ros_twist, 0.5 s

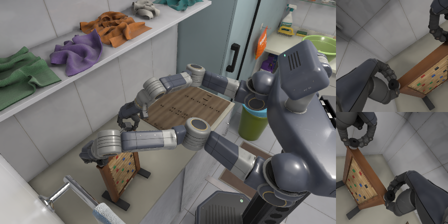R 622 -27 1141, 0 0 -100, 100 7 0, 22, tips 15 29 124, 24 66 125, 7 66 125, -10 43 56, -22 42 51. L 689 152 1142, 0 0 -100, -90 44 0, 22, tips 16 -28 124, 23 -64 125, 6 -65 125, -10 -42 56, -22 -42 51. Base. Camera 377 571 1852, 9 -70 -70, -99 -14 0

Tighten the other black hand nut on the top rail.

right_twist: {linear: {x: 0.001, y: 0.000, z: 0.001}, angular: {x: 0.00, y: -0.01, z: -0.41}}
right_gripper: {position: 0.007}
right_thumb: {thumb_x: 0.001, thumb_y: -0.006, thumb_z: 0.002}
right_index: {index_x: 0.002, index_y: 0.002, index_z: 0.001}
right_middle: {middle_x: -0.001, middle_y: 0.002, middle_z: 0.001}
right_ring: {ring_x: 0.000, ring_y: 0.000, ring_z: 0.000}
right_little: {little_x: 0.000, little_y: 0.000, little_z: 0.000}
left_twist: {linear: {x: 0.000, y: 0.001, z: 0.000}, angular: {x: 0.00, y: 0.00, z: -0.40}}
left_gripper: {position: 0.006}
left_thumb: {thumb_x: -0.003, thumb_y: 0.008, thumb_z: 0.002}
left_index: {index_x: 0.001, index_y: -0.003, index_z: 0.000}
left_middle: {middle_x: 0.001, middle_y: -0.002, middle_z: -0.001}
left_ring: {ring_x: 0.000, ring_y: 0.000, ring_z: 0.000}
left_little: {little_x: 0.000, little_y: 0.000, little_z: 0.000}
cmd_vel: {linear: {x: 0.000, y: 0.000}, angular: {z: 0.000}}
